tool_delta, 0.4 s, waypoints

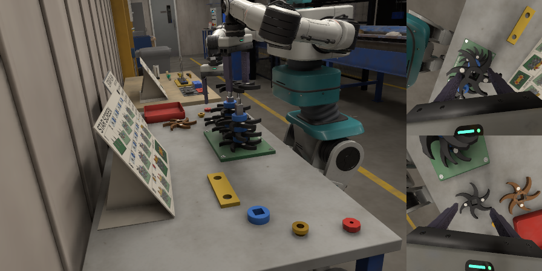R 39 366 1425, 1 100 0, -96 1 27, 97. L 102 233 1104, 0 100 0, -70 0 -72, 80. Base. Camera 1272, -3 35 94, 100 8 0

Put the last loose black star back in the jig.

R500501530499500504500 L501501499500500500491 B500500500
